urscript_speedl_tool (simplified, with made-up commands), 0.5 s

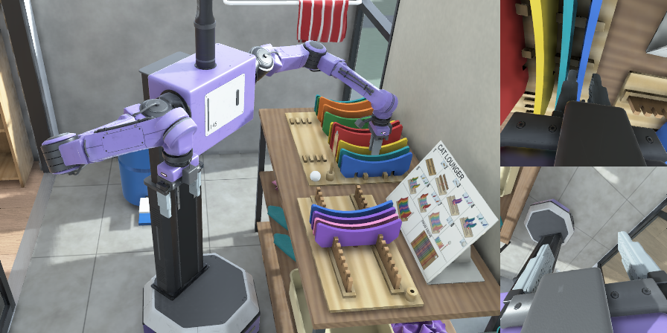R -142 825 987, 0 100 0, -59 0 -81, 94. L 518 1108 1661, 0 100 1, 12 1 -99, 20. Base. Camera 1244, 2 59 81, 100 -4 0

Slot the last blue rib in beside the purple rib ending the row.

right: speedl(in_tool([0.000, 0.000, 0.000, 0.00, 0.00, 0.00]), a=5)
right: rq_move(0)
left: speedl(in_tool([0.025, 0.001, 0.123, 0.00, 0.00, 0.00]), a=5)
left: rq_move(201)
set_base([0.000, 0.000, 0.000])
